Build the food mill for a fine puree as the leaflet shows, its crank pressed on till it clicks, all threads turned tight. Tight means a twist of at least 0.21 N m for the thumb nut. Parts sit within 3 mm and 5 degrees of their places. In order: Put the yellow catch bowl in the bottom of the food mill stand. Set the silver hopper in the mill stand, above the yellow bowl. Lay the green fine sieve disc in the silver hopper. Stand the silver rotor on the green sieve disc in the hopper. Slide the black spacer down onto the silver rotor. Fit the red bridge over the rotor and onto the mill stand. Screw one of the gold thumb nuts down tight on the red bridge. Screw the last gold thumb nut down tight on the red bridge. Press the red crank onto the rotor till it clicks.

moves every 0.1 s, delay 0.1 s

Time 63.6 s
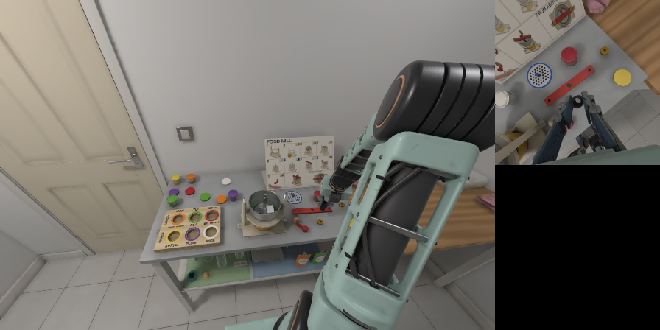C536 R584647371511595530595499469023e550518294

R459464498499496501500
R459465498499497500500
R459464498500497500500
R458465497500497501500
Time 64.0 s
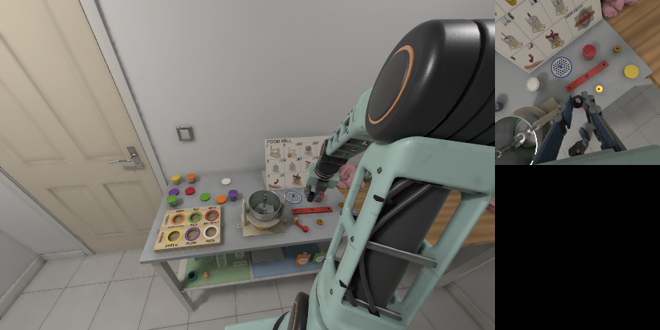C536 R566631370509595531596500473023e538511282

R457468497499496501500
R454474498500496501500
R450480498500497500500
R447489497500497500500
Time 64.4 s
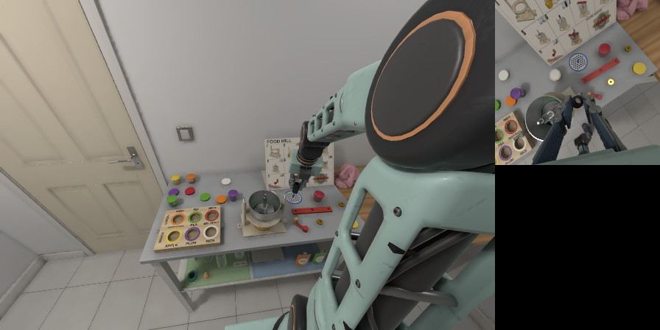C536 R547617369507595531598500478023e531508270

R447495497500496501500
R454500497
R464502498500498501500
R477508499500498501500
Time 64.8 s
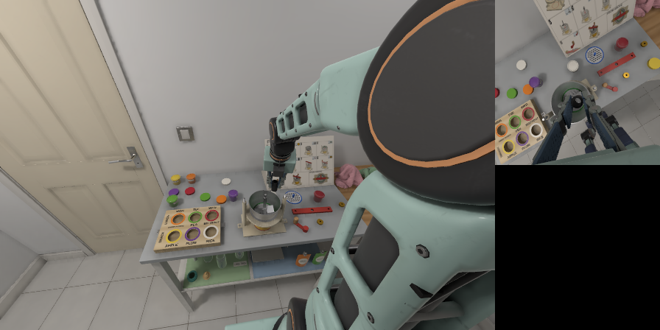C536 R525614368506595532598500482023e528508267

R489512499
R497509500
hold
hold
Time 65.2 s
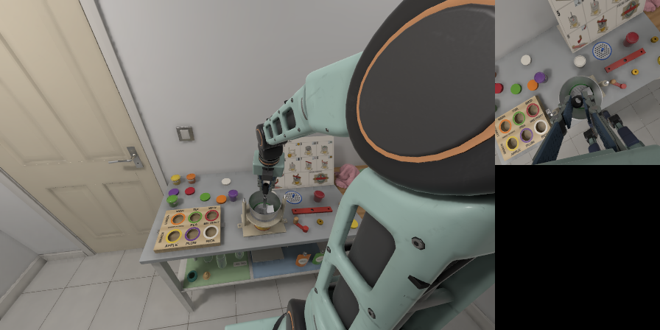C536 R518618367504595532599501484023e528508269

hold
R501506500
R501513500
R501514500
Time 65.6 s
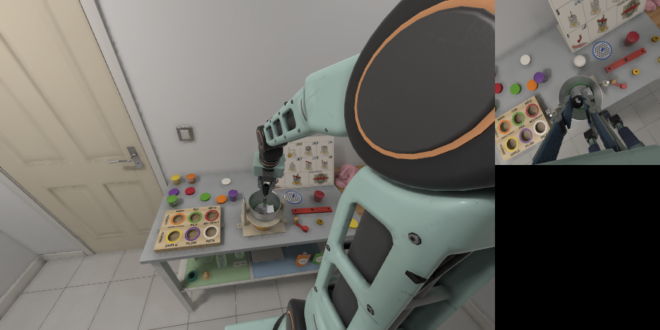C536 R519620367504595532599501484023e528508270

R501511500
R500506500
hold
hold
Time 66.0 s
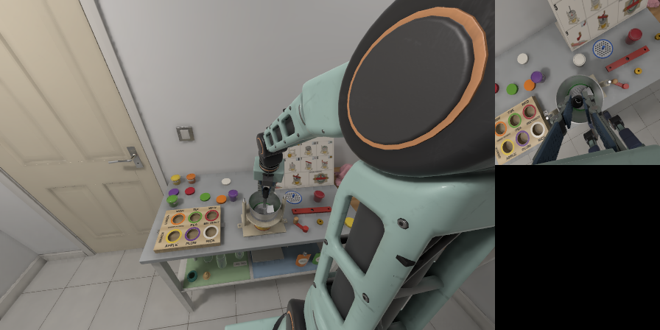C536 R519623367504595532599501484023e528509273

R500500500
R500502500
R500504500
R500505500
R500505500
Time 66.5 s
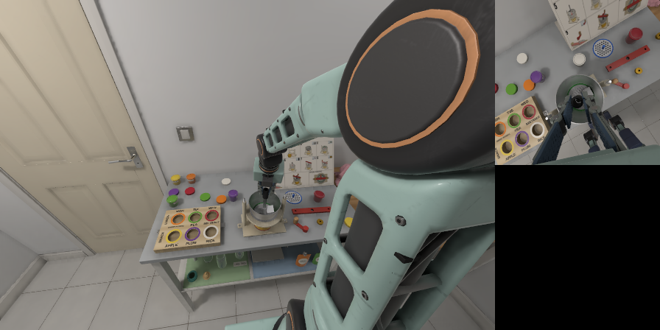C536 R519625367504595532599501484023e528509273

hold
hold
hold
R500506500
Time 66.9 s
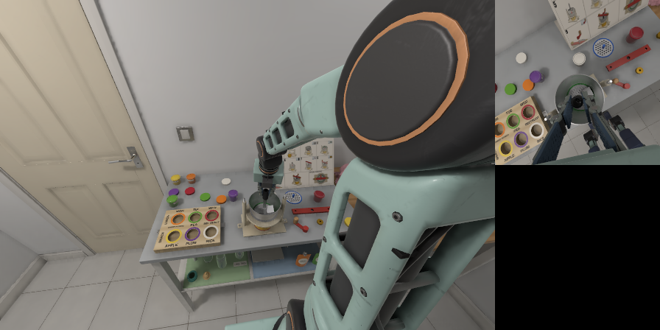C536 R519626367504595532599501484023e528509274

R500514500
R500522500
R500526500
R499522500
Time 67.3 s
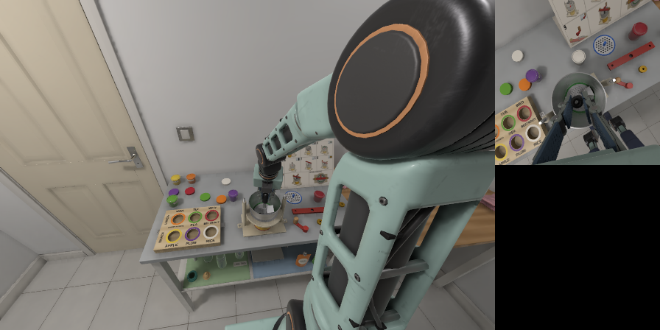C536 R519633367504595531599501484023e528510278

R500516500
R500510500
R500507500
R500504500
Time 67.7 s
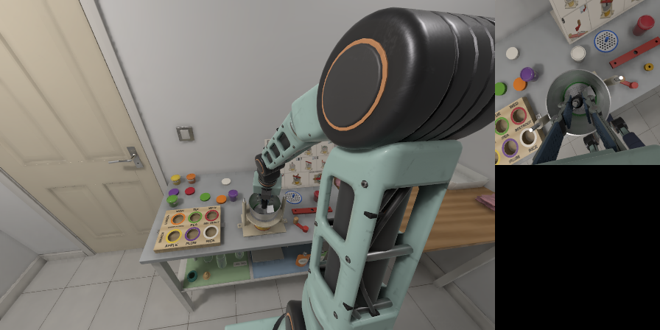C536 R519639367504595532599501484023e528511284

hold
hold
R500500500500500500515
hold
hold
